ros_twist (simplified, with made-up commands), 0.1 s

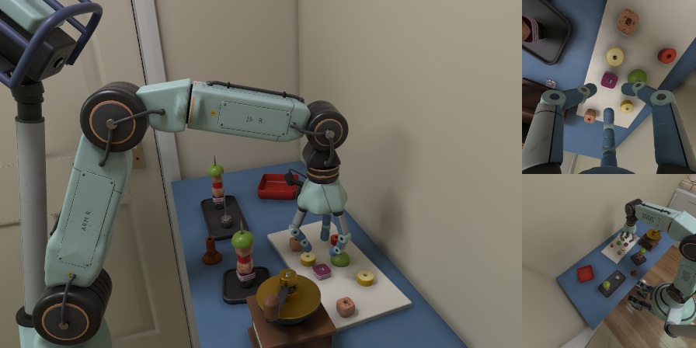R 431 -168 92, 0 0 -100, 95 -33 0, 43, tips 0 -29 146, 26 14 146, -26 14 146. Base. Camera -15 -738 605, 43 79 -44, 86 -51 -5

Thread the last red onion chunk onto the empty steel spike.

twist: {linear: {x: -0.001, y: 0.006, z: -0.152}, angular: {x: -0.02, y: -0.08, z: 0.08}}
gripper: {position: 0.043}
thumb: {thumb_x: 0.000, thumb_y: 0.000, thumb_z: 0.000}
index: {index_x: 0.000, index_y: 0.000, index_z: 0.000}
middle: {middle_x: 0.000, middle_y: 0.000, middle_z: 0.000}
cmd_vel: {linear: {x: 0.000, y: 0.000}, angular: {z: 0.00}}
